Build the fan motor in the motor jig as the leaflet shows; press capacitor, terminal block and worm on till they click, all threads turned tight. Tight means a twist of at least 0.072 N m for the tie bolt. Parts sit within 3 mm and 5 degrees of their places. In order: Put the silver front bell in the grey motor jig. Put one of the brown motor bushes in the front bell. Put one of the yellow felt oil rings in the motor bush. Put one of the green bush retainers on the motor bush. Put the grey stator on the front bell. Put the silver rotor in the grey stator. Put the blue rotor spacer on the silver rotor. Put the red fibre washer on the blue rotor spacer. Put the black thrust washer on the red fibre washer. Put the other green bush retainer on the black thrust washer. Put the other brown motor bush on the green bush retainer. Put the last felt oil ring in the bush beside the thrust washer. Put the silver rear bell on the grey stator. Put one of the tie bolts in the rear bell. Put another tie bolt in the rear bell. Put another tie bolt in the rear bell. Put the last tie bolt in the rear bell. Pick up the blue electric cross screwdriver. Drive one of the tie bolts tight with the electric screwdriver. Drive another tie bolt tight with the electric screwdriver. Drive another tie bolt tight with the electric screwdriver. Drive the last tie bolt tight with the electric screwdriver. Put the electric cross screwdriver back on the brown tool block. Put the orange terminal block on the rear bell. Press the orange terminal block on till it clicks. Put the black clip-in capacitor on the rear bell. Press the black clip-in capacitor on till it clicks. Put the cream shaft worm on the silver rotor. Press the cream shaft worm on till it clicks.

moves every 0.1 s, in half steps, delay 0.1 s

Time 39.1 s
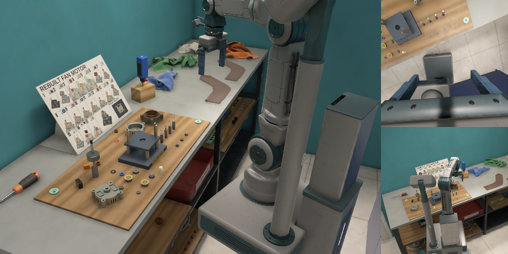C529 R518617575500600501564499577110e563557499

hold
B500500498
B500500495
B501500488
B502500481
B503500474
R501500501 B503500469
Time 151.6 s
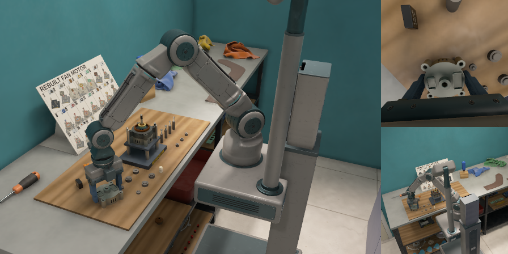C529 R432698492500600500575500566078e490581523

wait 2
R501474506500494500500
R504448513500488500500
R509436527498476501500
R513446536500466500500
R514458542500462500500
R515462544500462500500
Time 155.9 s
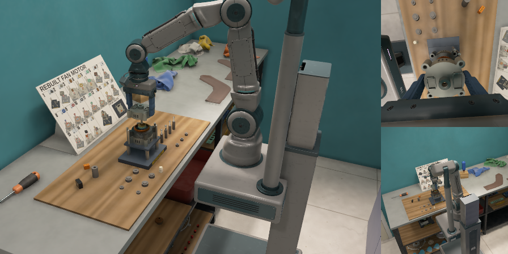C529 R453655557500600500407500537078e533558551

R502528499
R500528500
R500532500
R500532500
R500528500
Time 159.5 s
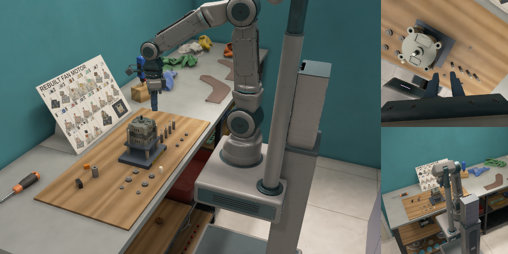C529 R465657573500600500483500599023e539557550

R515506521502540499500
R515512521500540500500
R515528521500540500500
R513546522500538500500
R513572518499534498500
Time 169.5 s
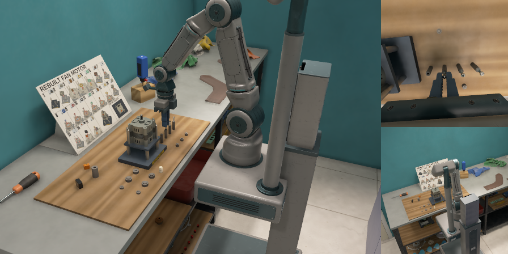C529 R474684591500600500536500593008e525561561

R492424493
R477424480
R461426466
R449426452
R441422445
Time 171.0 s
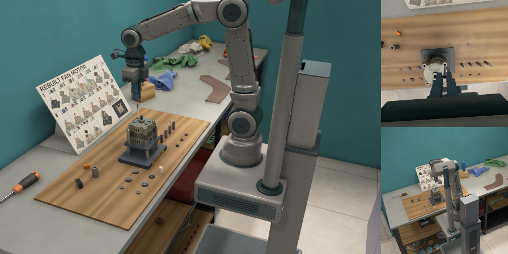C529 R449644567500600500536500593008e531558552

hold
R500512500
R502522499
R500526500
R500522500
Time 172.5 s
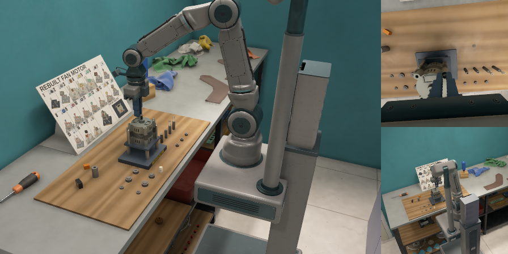C529 R449661567500600500536500593008e525560554

hold
hold
R500500500500500500510
hold
hold
hold
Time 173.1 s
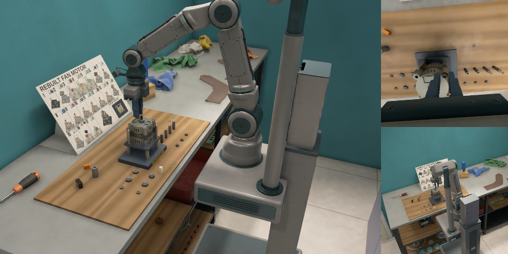C529 R449662567500600500536500593018e525560554

R502492504
R506476508
R517470521
R531480536
R547506555
R559530569
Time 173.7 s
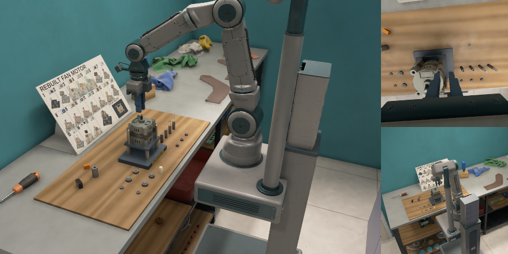C529 R452657571500600500536500593018e529559554

R566552574500500500503
R564564575
R563568573
R563568573
R558560567
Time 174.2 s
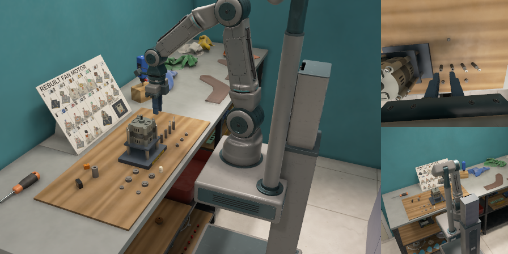C529 R469671591500600500536500593021e530559559

R547550555
R531534536500500500503
hold
hold
hold
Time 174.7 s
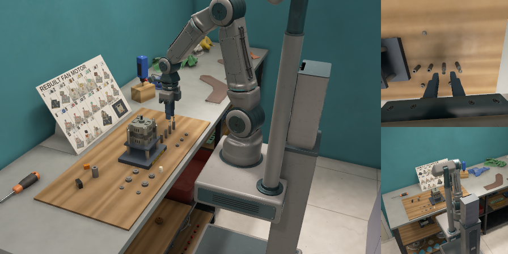C529 R478681601500600499536501593024e527560563

hold
hold
hold
R499514498
R499528498
R499530498
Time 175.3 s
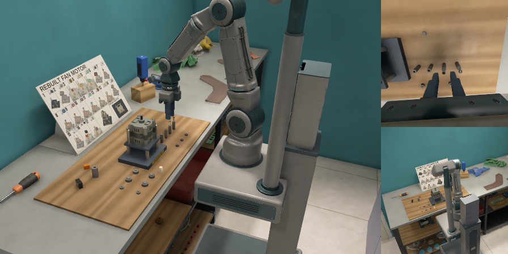C529 R477681600500600500536500593024e527560563

R499518498
hold
R500502500
hold
R500500500500500500476
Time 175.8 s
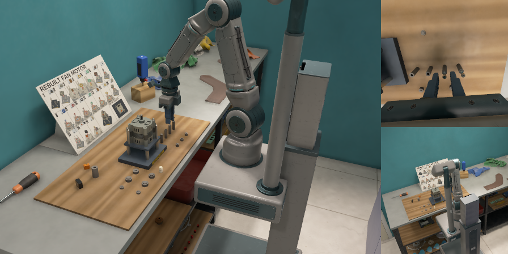C529 R477686600500600500536500593024e524561565

hold
hold
hold
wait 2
R500474500
R500448500
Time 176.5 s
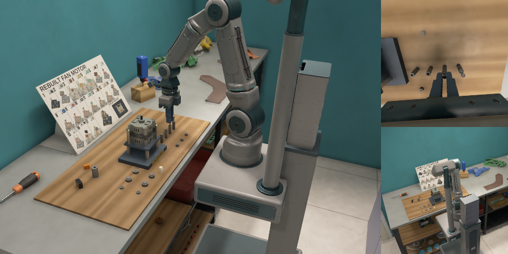C529 R477685600500600500536500593008e524561565

R499428498
R495428494
R482432478
R468438458
R456438439
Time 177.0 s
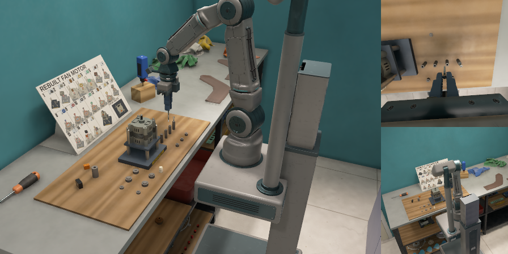C529 R475668597500600500536500593008e533558558

R450434431
R447430426
R446430424
R445432425
R445436425500500500500
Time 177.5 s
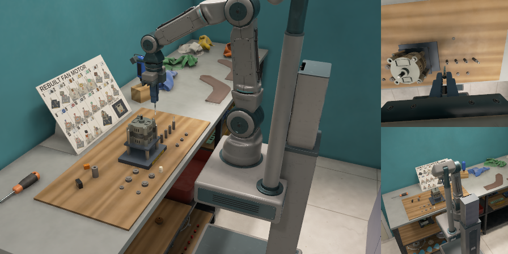C529 R463651579500600500536500593008e538557552

R442450419
R437468415
R439486419
R448498428
R462508445
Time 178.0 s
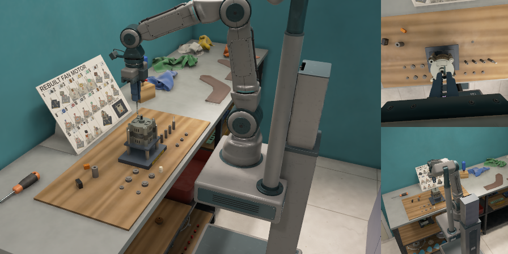C529 R448642559500600500536500593008e533558551

R472516462
R486514480
R495506494
hold
hold
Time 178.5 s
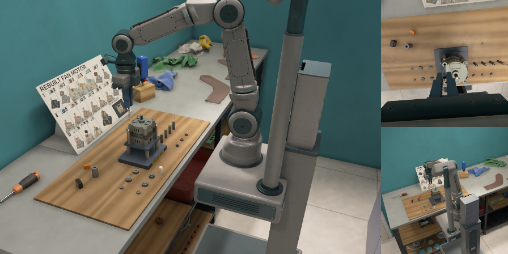C529 R443644552500600500536500593008e527559551

hold
R500512500
R500522500
R500526500
R500520500
R500524500
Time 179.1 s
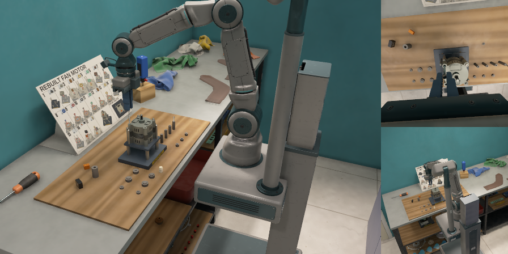C529 R443648552500600500536500593008e526559551

R500530500
R500536500
R500536500
R500538500
R500536500
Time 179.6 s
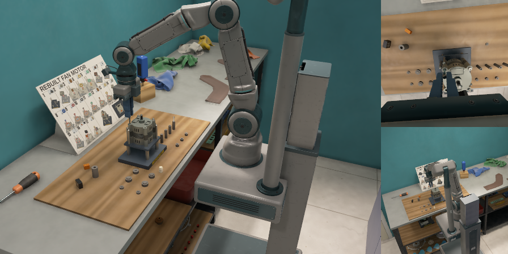C529 R443655552500600500536500593008e523560552

R500528500
R500518500
R500510500
hold
hold
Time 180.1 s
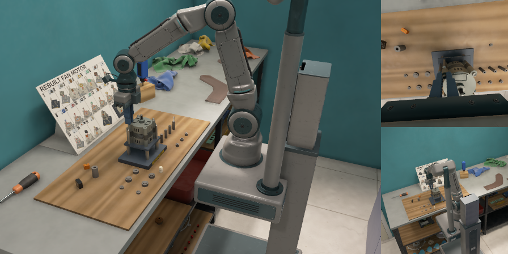C529 R443662552500600500536500593008e520561553

R500500500499500498510
R500500500499500498509
R500500500500500500500
hold
hold
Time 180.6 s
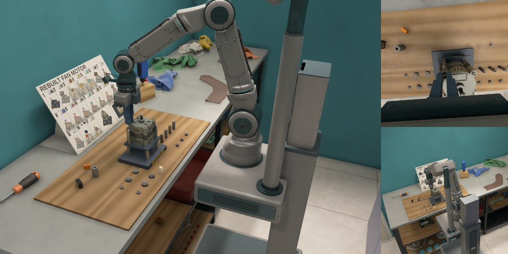C529 R443662552500600500536500593008e520561553

hold
R501498502
R502484504
R504466507
R513452521
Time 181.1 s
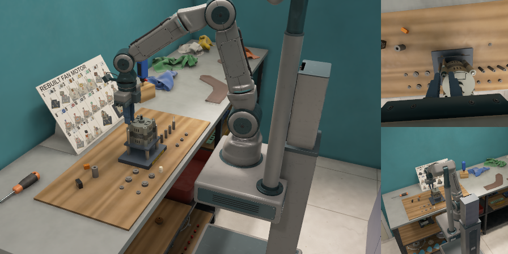C529 R443660553500600500536500593017e521561553

R526452538500500500503
R540468558
R548490570
R553514579
R555532582500500500503
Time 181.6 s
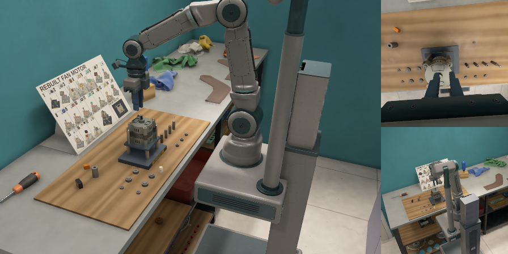C529 R452652565500600500536500593020e530558552

R555544584
R555550582
R554552581
R553554579
R553554579
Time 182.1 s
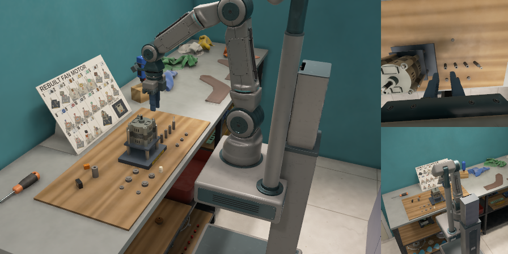C529 R465664586500600500536500593023e533558555

R553554579
R553552579
R552552577
R544544565
R533532548e492508533
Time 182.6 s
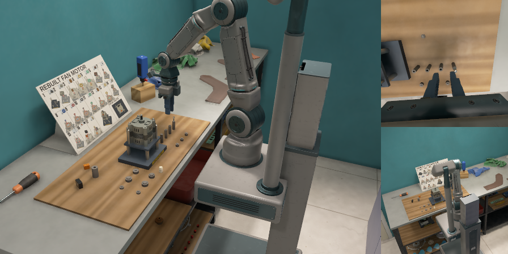C529 R478677605500600500536500593023e529560562

R518516527
R507506510
hold
hold
hold
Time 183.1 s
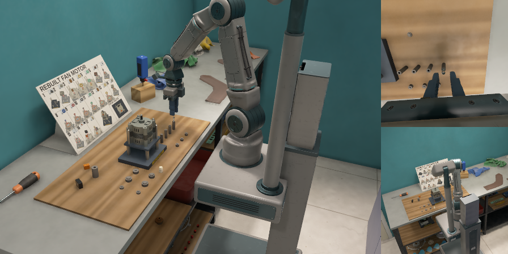C529 R481681610500600500536500593023e528561567

R499514498
R498526496
R498528496
R499516498
R499508498
R500502500
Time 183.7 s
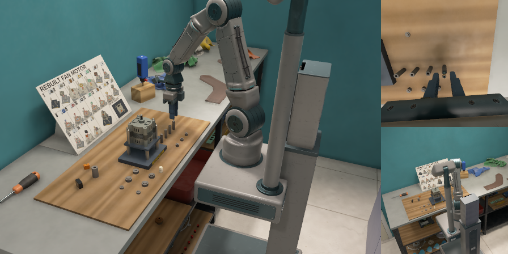C529 R481685610500600500536500593023e525562569

hold
R500500500500502500477
R500500500
R500500500500500500500
hold
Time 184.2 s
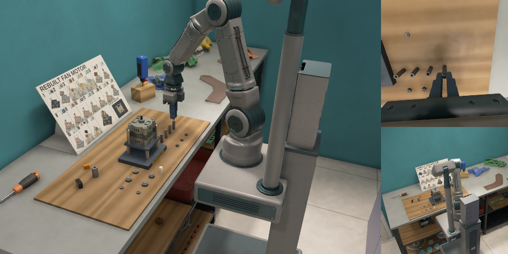C529 R481685609500600500537500593008e525562569

hold
hold
R500476500
R500450500
R499432498
R496432493
